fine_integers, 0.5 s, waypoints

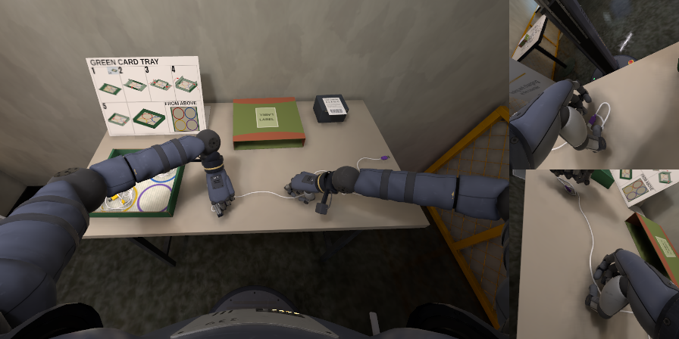R 474 -150 797, 0 0 -100, 57 82 0, 2, tips 18 34 106, 18 59 107, 6 43 74, -10 40 66, -21 39 59. L 442 121 817, 4 1 -100, 96 29 4, 29, tips 15 -16 107, 16 -78 107, 7 -44 74, -10 -40 66, -22 -39 59. Base. Head 0 54. Camera 123 0 1460, 58 0 -81, 0 -100 0
47353,-15003,79720,9415,29942,30,237,1762,3391,10619,1831,5931,10676,630,4324,7395,-988,4019,6599,-2145,3907,5941,44239,12066,81689,18557,24994,513,2945,1545,-1622,10678,1596,-7768,10727,651,-4365,7441,-1009,-4002,6577,-2153,-3917,5933,0,0,0,1,9484

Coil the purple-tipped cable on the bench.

47336,-15027,79519,9276,30070,-50,286,1759,3400,10618,1692,6122,10927,618,4321,7386,-1001,4043,6486,-2147,3863,5956,44840,11689,81616,23207,20673,480,2988,1622,-1524,10675,1567,-7825,10776,651,-4367,7411,-1044,-4027,6520,-2104,-3916,5856,0,0,-5,6,9484
